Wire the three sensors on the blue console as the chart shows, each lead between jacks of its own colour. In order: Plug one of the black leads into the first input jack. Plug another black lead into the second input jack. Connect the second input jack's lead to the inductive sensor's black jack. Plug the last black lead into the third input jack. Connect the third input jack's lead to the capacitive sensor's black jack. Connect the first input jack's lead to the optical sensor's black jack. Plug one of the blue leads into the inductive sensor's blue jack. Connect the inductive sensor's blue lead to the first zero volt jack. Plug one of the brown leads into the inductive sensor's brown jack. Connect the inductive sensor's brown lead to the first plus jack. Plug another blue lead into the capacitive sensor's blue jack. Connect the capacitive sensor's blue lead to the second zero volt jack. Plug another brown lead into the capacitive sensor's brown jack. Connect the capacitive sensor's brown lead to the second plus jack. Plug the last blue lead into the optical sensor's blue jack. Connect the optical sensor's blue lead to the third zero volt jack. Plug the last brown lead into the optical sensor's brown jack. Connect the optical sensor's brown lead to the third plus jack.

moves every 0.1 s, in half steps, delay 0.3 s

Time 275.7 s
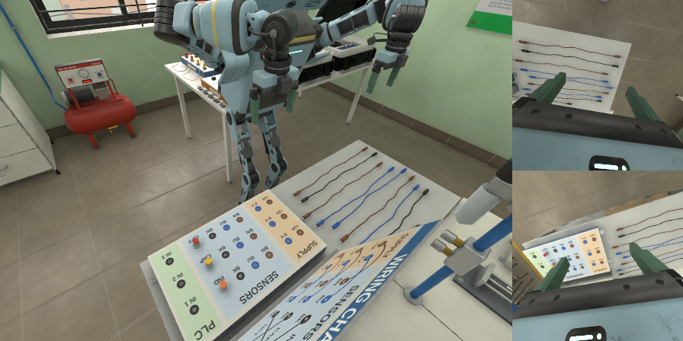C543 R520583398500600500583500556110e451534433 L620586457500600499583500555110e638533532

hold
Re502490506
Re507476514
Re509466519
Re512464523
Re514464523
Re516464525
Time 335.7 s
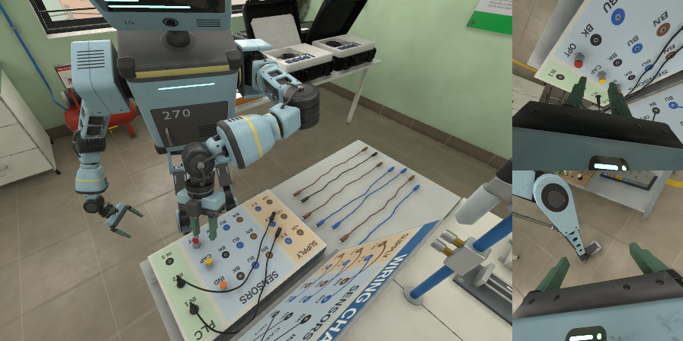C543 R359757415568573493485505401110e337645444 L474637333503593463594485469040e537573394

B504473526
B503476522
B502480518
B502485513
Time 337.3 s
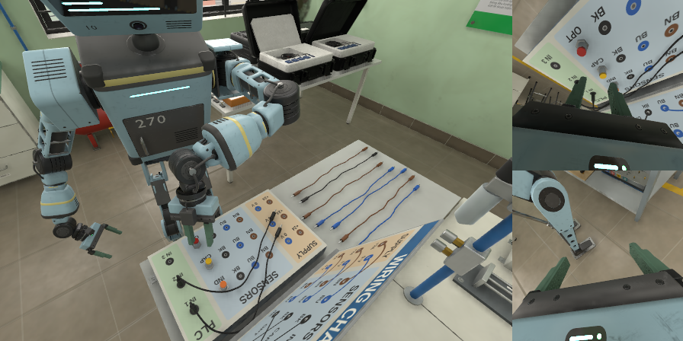C543 R346757391568573504501504400110e320645416 L473637328508593465598485484040e526573399

L586494558549512484500e513482511
L589494560555514484500e502486502
L587492560559514484500e498492500
L585492562561514486500e496500498
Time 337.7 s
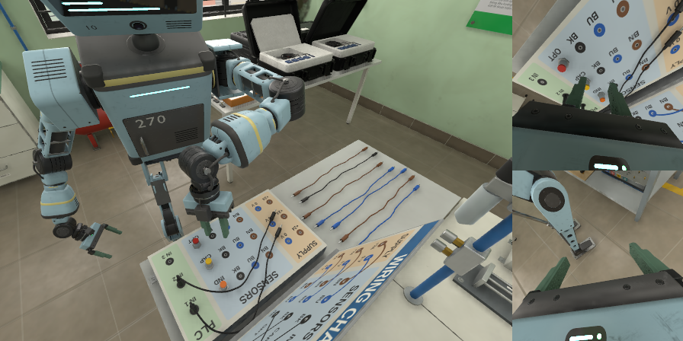C543 R346757391568573504501504400110e320645416 L487637338516598486595481474040e530570402

L587490562559512490500e496500496
L589496562560512492500e492494495
L580518554552510494500e489508491
L563538542542506495500e483518487
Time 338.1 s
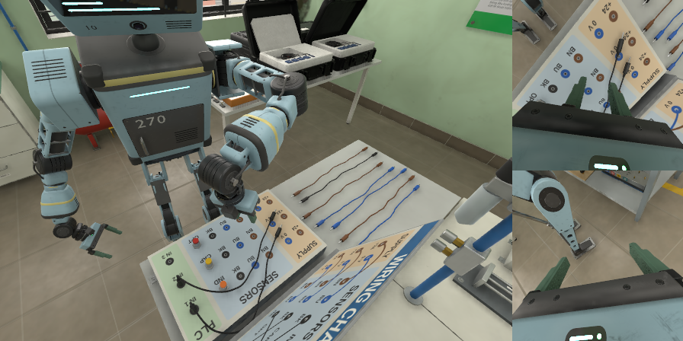C543 R346757391568573504501505400110e320645416 L504635349526594521590484459040e530569402

L536550525526504498500e481522485
L511542507
L502524500
L500510500
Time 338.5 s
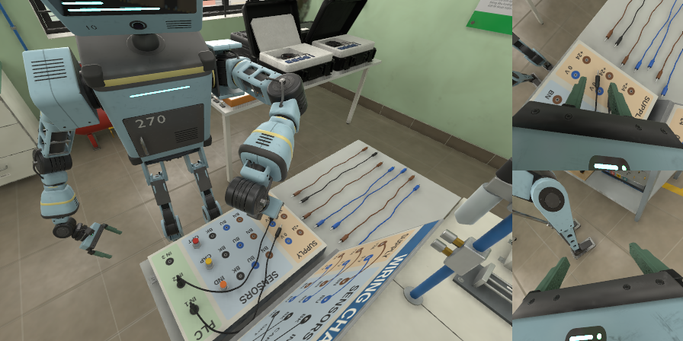C543 R346757391568573504501505400110e320645416 L522641361532577554586500449040e527572400

hold
hold
L502520504500488498486
L506540506500476498500
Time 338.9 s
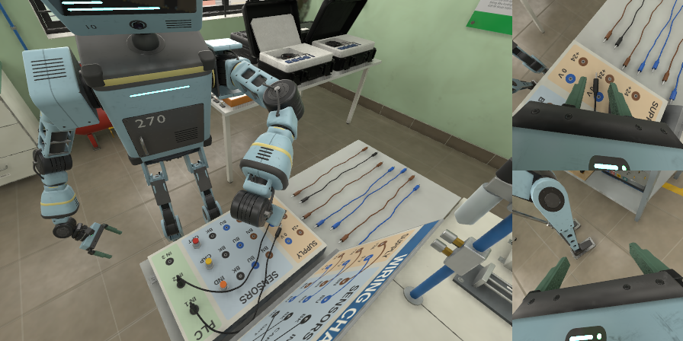C543 R346757391568573504501504400110e320645416 L522645362533577555586500449040e526574399

L506546506500480500500
L502538502500490500500
L500524500
L500512500
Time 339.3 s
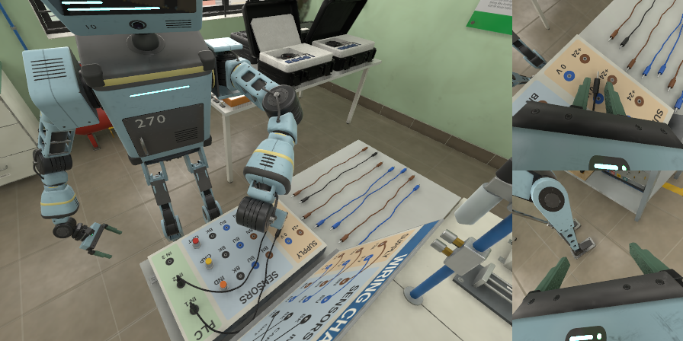C543 R346757391568573504501505400110e320645416 L523651362527576558591500458026e526577399

hold
L500510500498500500474
hold
hold
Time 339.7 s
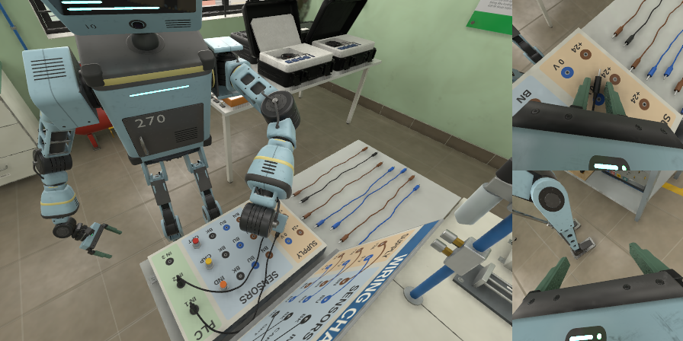C543 R346757391568573504501504400110e320645416 L523654363526576559592500461026e525581399

hold
hold
hold
L504486502
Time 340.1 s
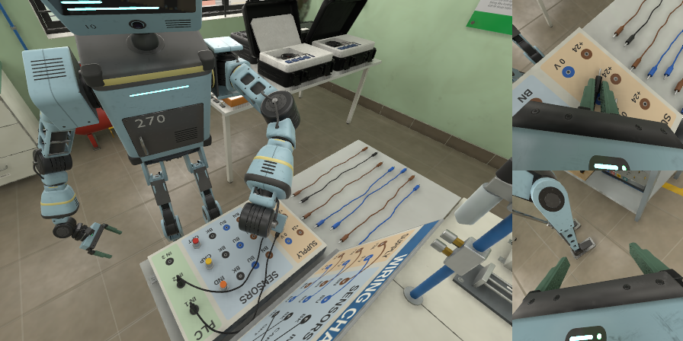C543 R346757391568573504501504400110e320645416 L523654362526576559592499461011e525581398

L502462498496500500500e513466507
L493448484478498506500e527446518
L480454469461498509500
L473468458445498512500
L468484450439496514500
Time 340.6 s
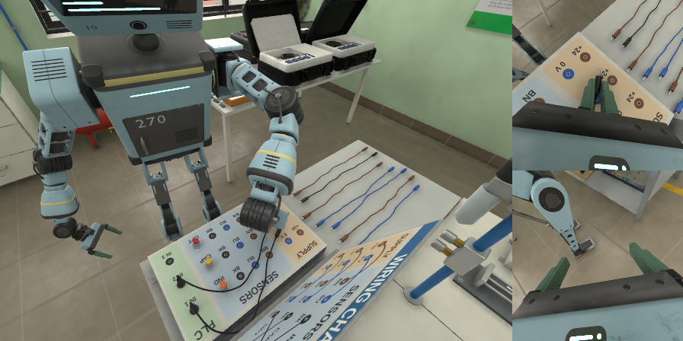C543 R346757391568573504501505400110e320645416 L522648361524581554592498461011e529575401

L466496448437494517500
L466502448437496519500e548490549
L468504448435496521500
L468502448435496521500
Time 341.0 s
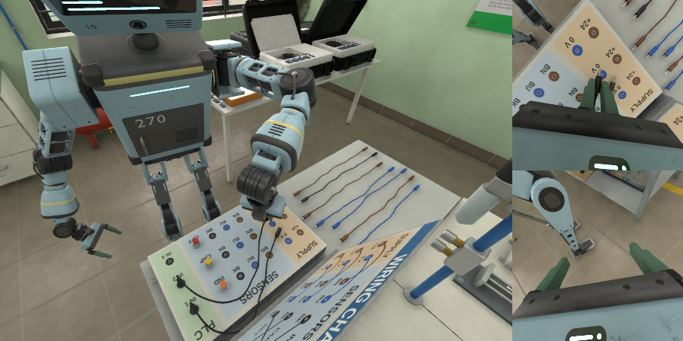C543 R346757391568573504501504400110e320645416 L517643352516596520593491465011e536568408

L468500448435496523500
L468502446437496523500
L468502444438496525500
L466504440440498524500
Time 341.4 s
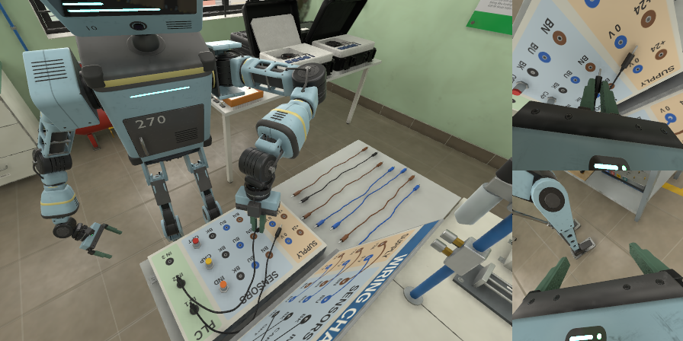C543 R346757391568573504501504400110e319645416 L509643340500595468596491473011e548570420

L469508434449498522500
L477512427461498517500
L483510431477500510500e478540474
L488508445
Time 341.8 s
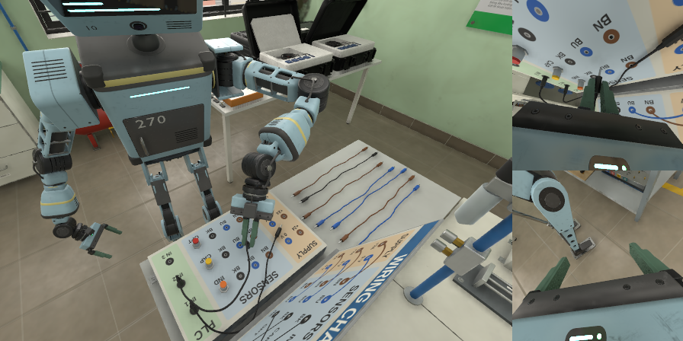C543 R346757391568573504501504400110e319645416 L502643329487575435597497477011e552578425

L494502468
L497504492
hold
hold
